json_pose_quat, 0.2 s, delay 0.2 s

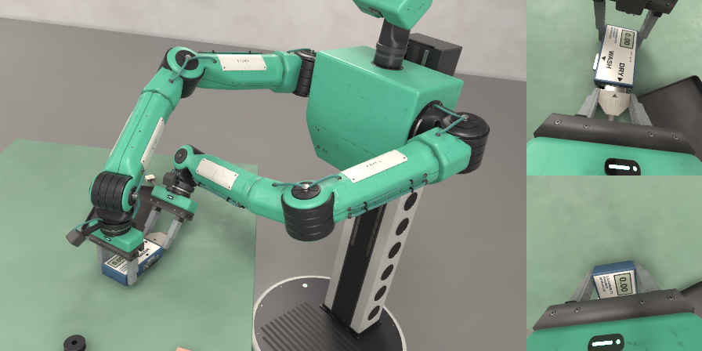R 740 -93 18, -1 -1 -100, 37 -93 0, 70. L 618 -147 20, 61 24 -76, 37 -93 0, 52. Camera 1059 657 748, -60 -63 -50, -76 64 12
{"right": {"position": [0.740, -0.093, 0.018], "rotation": [0.002, 0.982, 0.189, -0.004], "gripper": 0.070}, "left": {"position": [0.618, -0.147, 0.020], "rotation": [0.066, -0.921, -0.178, -0.341], "gripper": 0.052}}

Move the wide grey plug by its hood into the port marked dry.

{"right": {"position": [0.738, -0.094, 0.016], "rotation": [0.003, 0.982, 0.189, -0.008], "gripper": 0.056}, "left": {"position": [0.624, -0.143, 0.020], "rotation": [0.067, -0.918, -0.182, -0.346], "gripper": 0.038}}
